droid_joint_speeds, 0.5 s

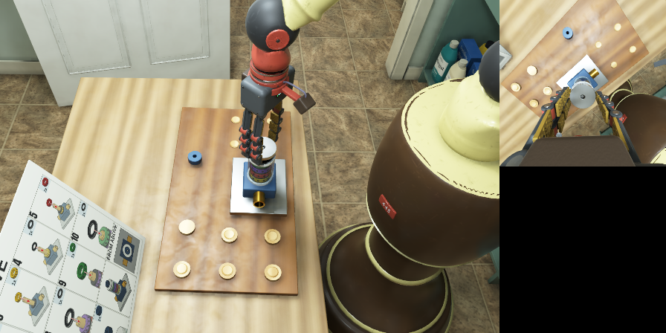R joints 16 0 30 104 0 46 49, 488 -130 172, 0 0 -100, -91 -42 0, 54. Torso joints 263. Camera 777 374 864, -28 -53 -80, -91 42 4

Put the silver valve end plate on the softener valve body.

[0.00, 0.02, 0.02, 0.00, 0.00, -0.05, 0.00, 0.46, 0.000]
